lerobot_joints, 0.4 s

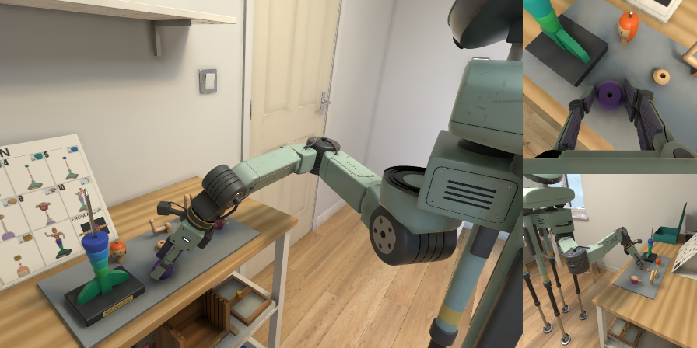R joints 46 93 -85 132 -114 73 60, 684 192 37, 50 29 -82, 50 -87 0, 48. Torso joints 601. Base. Camera 214 548 498, 48 -79 -39, -84 -54 5
{"j1.pos": 46.1, "j2.pos": 93.2, "j3.pos": -84.6, "j4.pos": 131.6, "j5.pos": -113.9, "j6.pos": 72.9, "j7.pos": 59.9, "grip.pos": 40, "t1.pos": 601.0, "forward.pos": 0.0, "left.pos": 0.0, "turn_left.pos": 0.0}

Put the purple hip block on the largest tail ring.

{"j1.pos": 45.7, "j2.pos": 95.0, "j3.pos": -81.0, "j4.pos": 130.9, "j5.pos": -109.9, "j6.pos": 74.3, "j7.pos": 59.1, "grip.pos": 32, "t1.pos": 601.0, "forward.pos": -0.1, "left.pos": 0.1, "turn_left.pos": 0.0}
